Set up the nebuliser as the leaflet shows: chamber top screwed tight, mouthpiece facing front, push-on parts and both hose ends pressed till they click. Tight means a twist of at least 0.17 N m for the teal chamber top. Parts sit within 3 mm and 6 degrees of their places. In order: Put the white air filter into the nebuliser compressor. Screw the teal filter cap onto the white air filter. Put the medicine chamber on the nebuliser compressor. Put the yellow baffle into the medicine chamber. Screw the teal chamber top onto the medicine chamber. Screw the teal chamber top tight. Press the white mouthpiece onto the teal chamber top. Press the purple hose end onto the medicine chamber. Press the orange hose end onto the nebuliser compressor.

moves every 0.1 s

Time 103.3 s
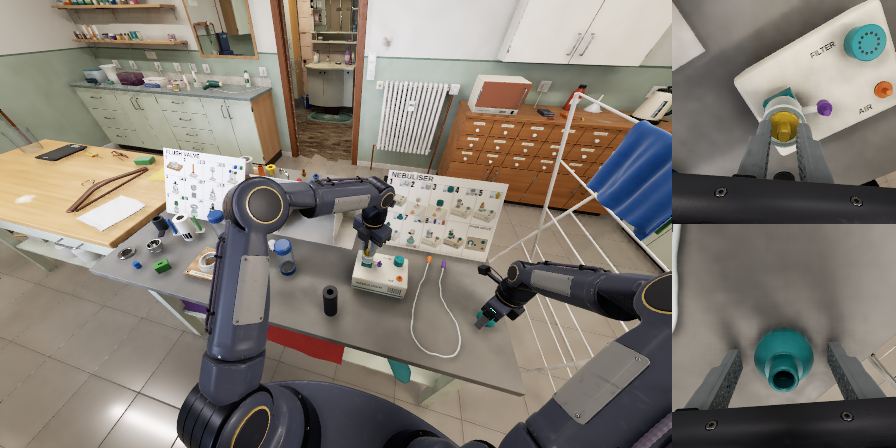C544 R620674331500600499585501553071e606559279 L528641371500600500567500426029e466559328 E514543

R499499499500500500460
R499499499500500500460
R499499499500500500490
R500499499500500500490
R500499499501500500490
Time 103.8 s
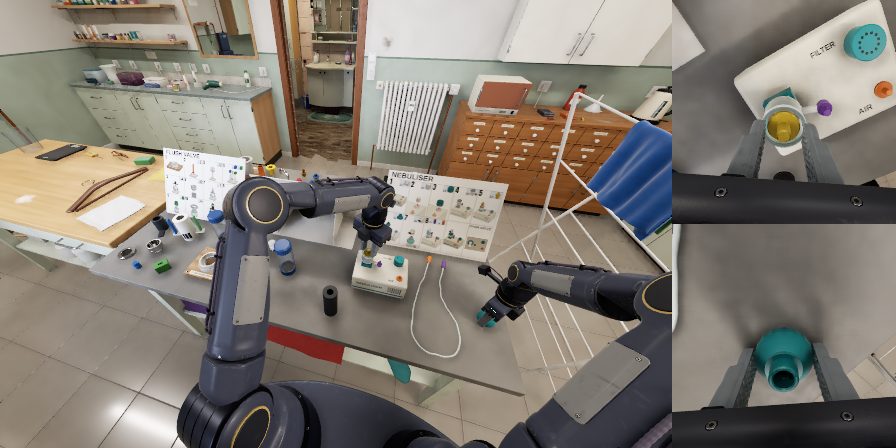C544 R620674331499600499585501553050e606559279 L528641371500600500567500426033e466559328 E514543

hold
hold
hold
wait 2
R497486500500497499500 L498487500
R493472502500492499500 L493476502500498500500
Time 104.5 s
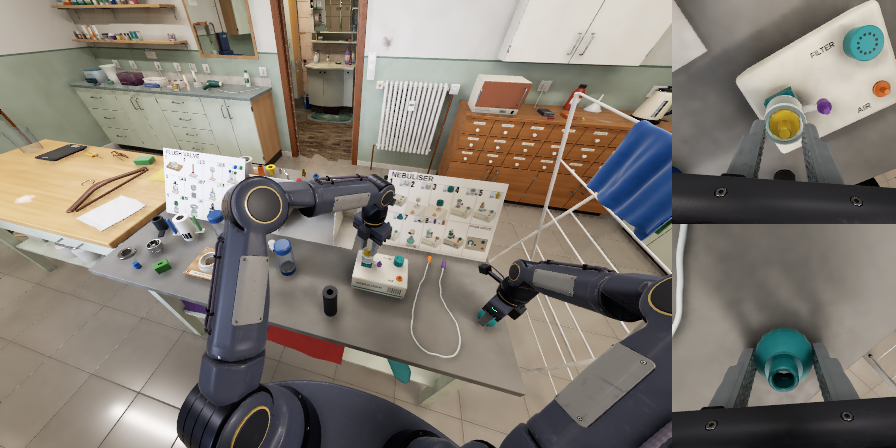C544 R619671331500600500583500556050e605558278 L527638372500600500567500426033e466559327 E514543

R480464508500481500500 L478478507501493500500e485493496
R466464514500470500500 L461489513500489500505
R458468519500462500500 L451502517500486500500
R456472519500459500500 L450510517500485500510
R457475518500458500500 L451513516500484500500
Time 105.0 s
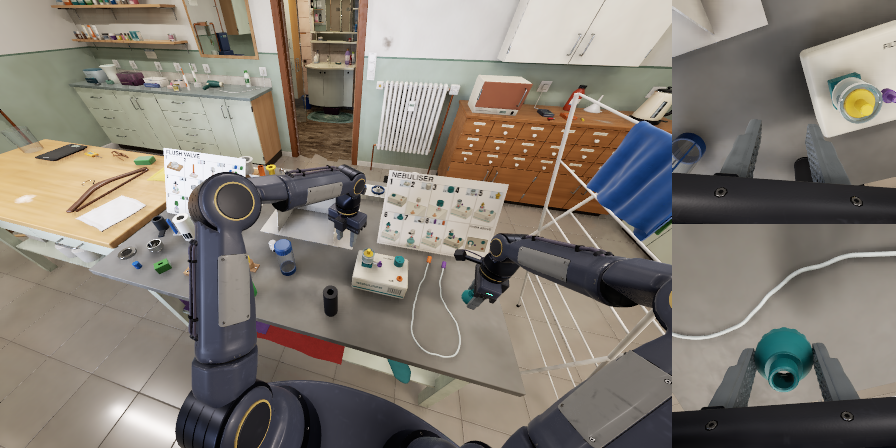C544 R601655340500600500537500593050e600552275 L507637379500600500582500442043e455556325 E514543

R457475518500457499500 L450513516500483500509
R459477518500457499500 L450513517500483500500
R460479518500457500500 L450513517500482500506
R462481517500458500500 L453512516500482500500
R461482517500457500500 L454512516500482501500
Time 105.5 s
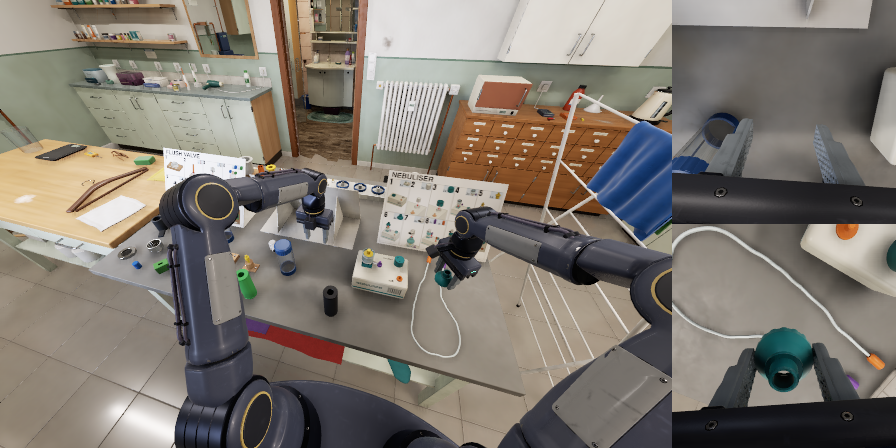C544 R580644349501600500460500592050e597551279 L481644388500600500596500471054e445557324 E514543

R459483517500456500500 L451513517500481501500
R460485517500458500500 L452513516500482500500e483510505
R459486517500457500500 L451513516501482500500e483512506
R457487518500456501500 L450513517501482500500
R456489519500457501500 L451513517500483500500
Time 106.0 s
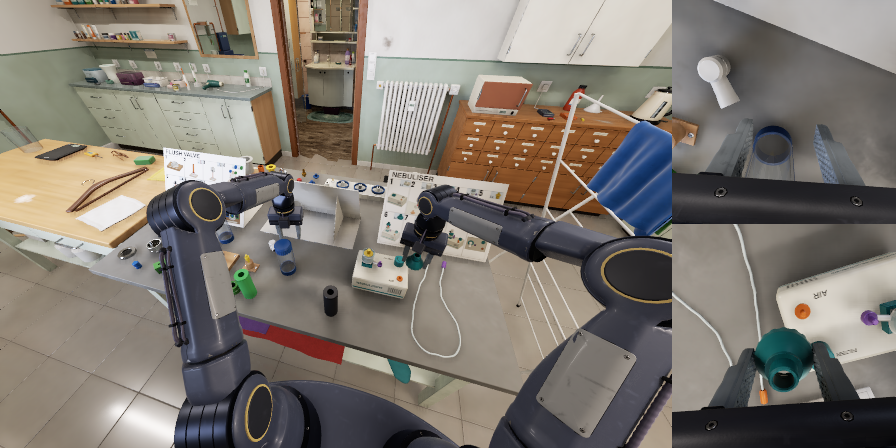C544 R558636358500600500407500536050e592556289 L456651397500600500600500504054e437561326 E514543

R455491520500458500500 L452513516500485501500
R453492521500458500500 L455516515500487501500
R451492521500459500500 L460518513501488500500
R450496521500461500500 L472521509501491500500
R455502519500467500500 L486520504
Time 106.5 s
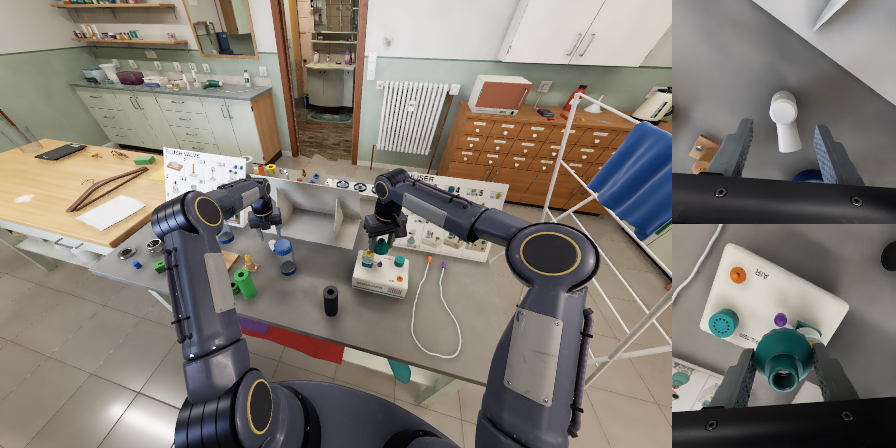C544 R533633369501600500406500466050e580565304 L437661403500600500597500524054e432570331 E514543

R471511512500479500500 L496512501500498500500
R488518505501491500500
R498513500501498501500
hold
L501499499
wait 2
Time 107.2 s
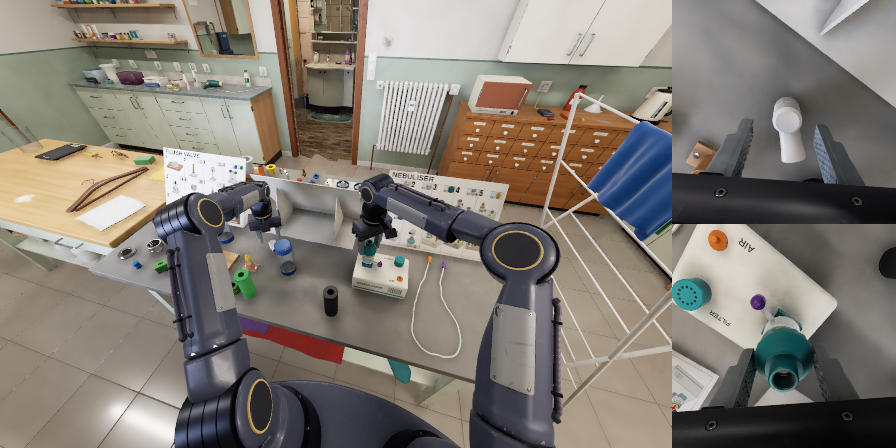C544 R528639372500600500412500453050e575570310 L436663404500600500597500526054e431572332 E514543

hold
R502500499 L502498499
R503500498 L503498498
hold
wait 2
R501500499
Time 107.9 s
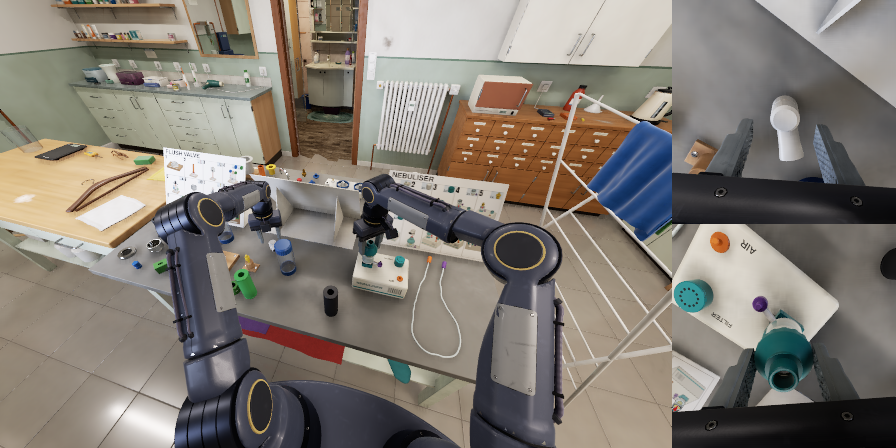C544 R528639372500600500412500453050e575570309 L437663404500600500597500526054e432572332 E514543

R501502499
R501504499
R501505499500500499500
R501505499
R500505499
